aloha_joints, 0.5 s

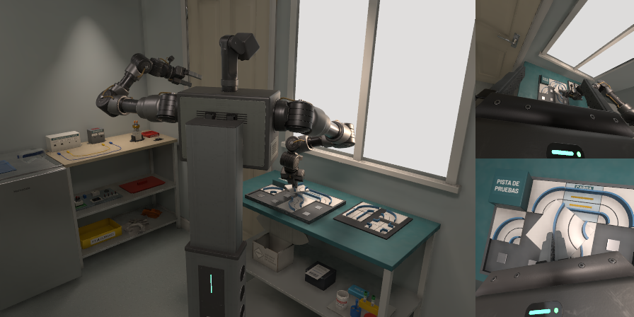R joints 67 28 -103 106 -64 -60 -14, 525 -189 919, 56 -6 -82, -10 -99 0, 4. L joints 64 75 -16 120 -64 18 -54, 500 344 1432, 64 -68 -36, -55 -73 41, 110. Torso joints 893. Base. Camera -1347 -480 1690, 90 29 -32, 31 -95 0
[1.116, 1.306, -0.280, 2.093, -1.126, 0.310, -0.936, 1.00, 1.175, 0.487, -1.799, 1.854, -1.116, -1.045, -0.239, 0.03, 0.893, 0.000, 0.000, 0.000]

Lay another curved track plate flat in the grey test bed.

[1.107, 1.309, -0.278, 2.093, -1.119, 0.311, -0.938, 1.00, 1.183, 0.296, -1.901, 1.763, -0.797, -0.975, -0.672, 0.00, 0.894, 0.000, 0.000, 0.000]
